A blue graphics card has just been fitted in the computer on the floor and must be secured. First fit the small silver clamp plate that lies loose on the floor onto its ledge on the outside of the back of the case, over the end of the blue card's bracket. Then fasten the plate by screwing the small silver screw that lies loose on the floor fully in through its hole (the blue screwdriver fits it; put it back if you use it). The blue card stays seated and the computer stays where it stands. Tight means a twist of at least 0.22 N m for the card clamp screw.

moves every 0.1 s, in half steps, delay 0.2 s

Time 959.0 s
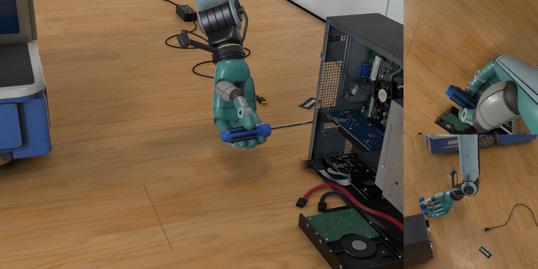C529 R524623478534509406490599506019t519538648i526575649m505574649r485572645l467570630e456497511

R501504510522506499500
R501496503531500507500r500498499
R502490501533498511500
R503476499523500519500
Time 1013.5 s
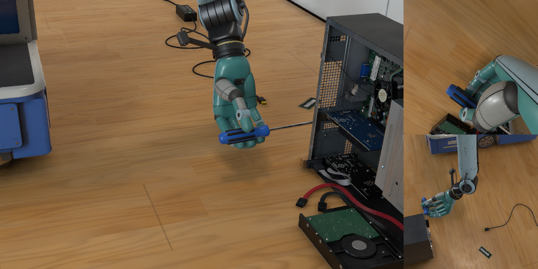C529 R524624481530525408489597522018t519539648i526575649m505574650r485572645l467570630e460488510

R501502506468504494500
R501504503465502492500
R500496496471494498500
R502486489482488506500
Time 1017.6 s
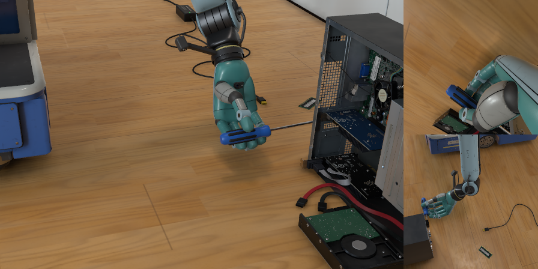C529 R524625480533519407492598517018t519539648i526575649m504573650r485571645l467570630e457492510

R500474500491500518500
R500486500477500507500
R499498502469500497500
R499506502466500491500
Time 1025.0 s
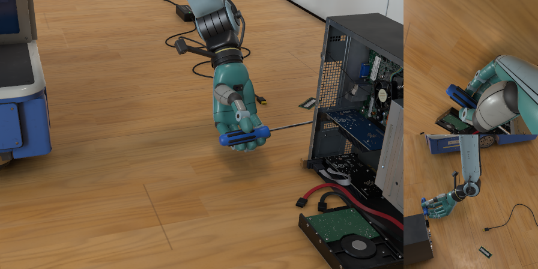C529 R524625480533514407493599513018t519539648i526575649m504573649r485571645l467570630e454497510

R499480513512510515500
R501486514495512509500
R501494510480508502500
R501502506470504496500
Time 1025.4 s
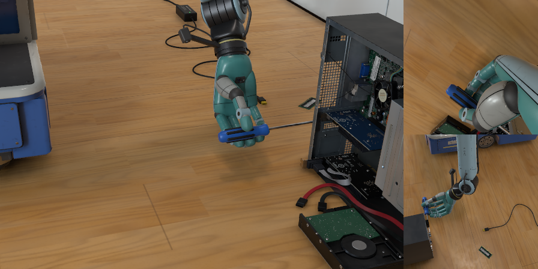C529 R523623481528525407488597522018t519539648i526575649m504573649r485571645l467570630e459489510

R502504501465500492500
R501496494471494498500
R503488488482488506500
R503484488500490512500
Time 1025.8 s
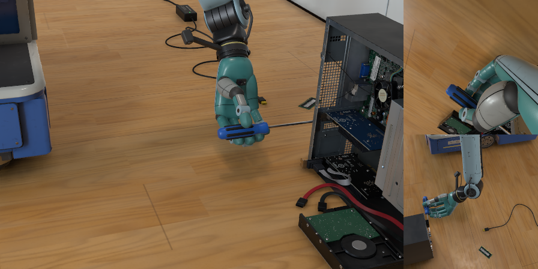C529 R523623481527510404490599507018t519539648i526575649m504573649r485571645l467570630e454501512

R502486492518494513500
R502488497528498512500
R501492498534500509500
R500506500530500497500
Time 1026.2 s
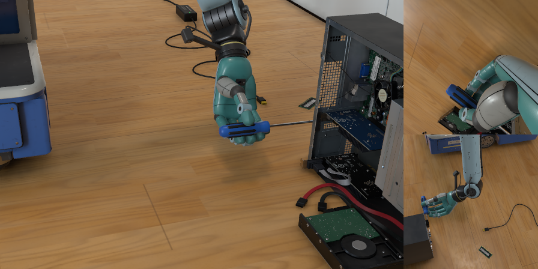C529 R524621480531515406483598510018t519539648i526575649m504573649r485571645l467570630e457494511

R500522500521500485500
R500526500504500479500
R502522501487502480500
R502514501473502483500
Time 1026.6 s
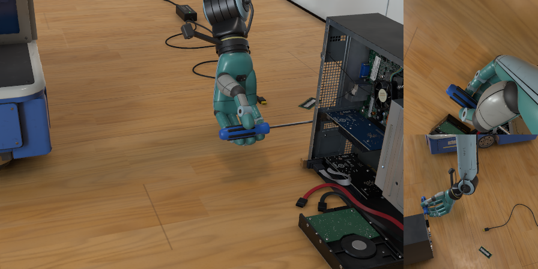C529 R524624480531525408487597522018t519539648i526575649m504573649r485571645l467570630e459488509

R502508501468502487500
R501498503472500497500
R501488503481498505500
R499486502490498508500
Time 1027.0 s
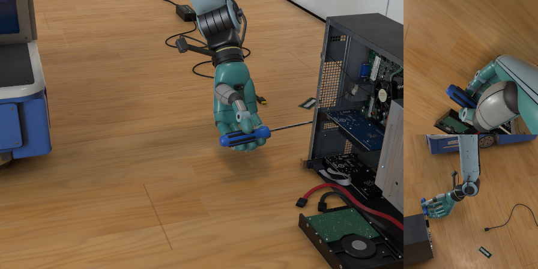C529 R524625480532510406494600508018t519539648i526575649m504573649r485571645l467570630e453500511

hold
R502494501498500503500t497520494m501493498
hold
hold
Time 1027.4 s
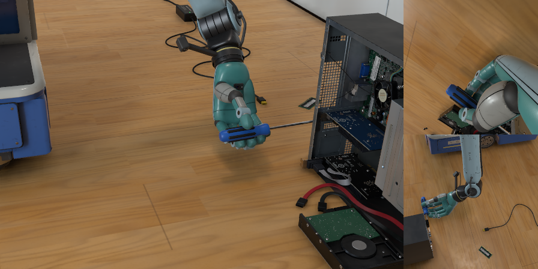C529 R524623480532507405491600504018t519539648i526575649m505573649r485571645l467570630e453501511

hold
R500498507500506500500
R501498514502510501500
R501496514511510502500e507490500
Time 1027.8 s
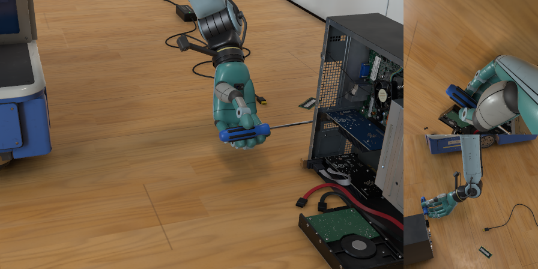C529 R524623480531506405491600504018t519539648i526575649m505573650r485571645l467570630e453502511

R501494510522508506500
R501492506532504508500t497519493i500490497
R501490498534500509500
R504492486526490507500
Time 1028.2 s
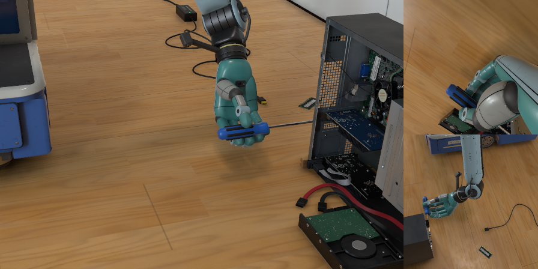C529 R523623482527515405489599512018t519539648i526575649m505573650r485571645l467570630e455498511

R505494473514480504500
R504498474498480499500
R503502483483486494500
R501506494471494489500
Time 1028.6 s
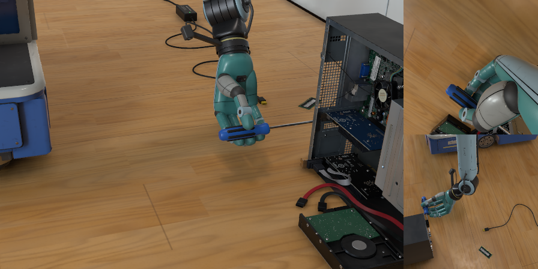C529 R524623479533525409485597521018t519539648i526575649m505573650r485571645l467570630e459488508

R500508500468498487500
R500512507476504485500
R498516515488510485500
R498512515507510493500
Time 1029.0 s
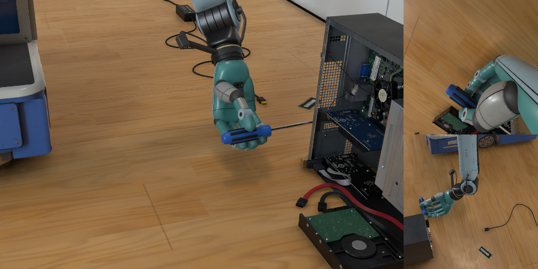C529 R524623478536510407490599507018t519539648i526575649m505573650r485571645l467570630e454498510

R499504509522506499500
R501496503531502507500
R500490500533500511500
R500478500523500519500
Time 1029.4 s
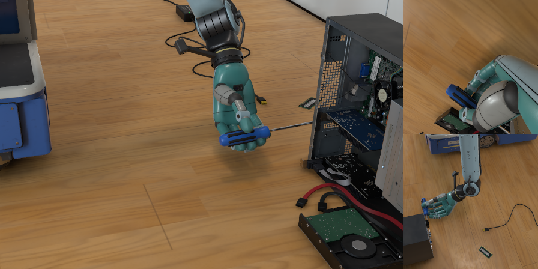C529 R524625480532515407493599513018t519539648i526575649m505573650r485571645l467570630e454497510

R500468500509500524500
R502472501491500518500
R502484501477500507500
R502498501469500497500
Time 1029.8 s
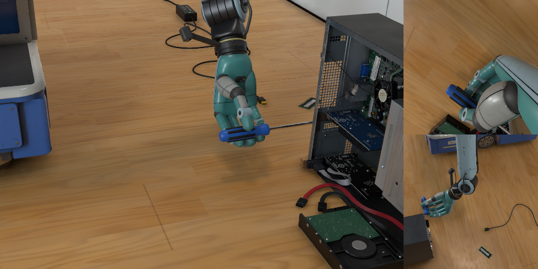C529 R524622480531525408483596521018t519539648i526575649m505574650r485571645l467570630e460487509

R500504500465500492500
R500510500475500487500
R499516502486498484500
hold
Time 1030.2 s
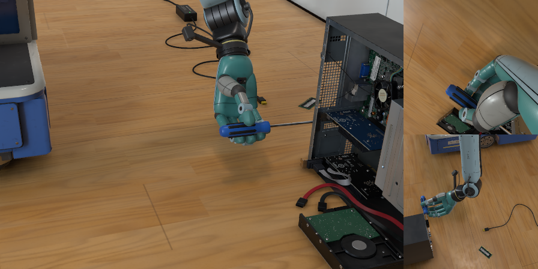C529 R524622480531510405485599505018t519539648i526575649m505574650r485571645l467570630e455498511

hold
hold
hold
hold
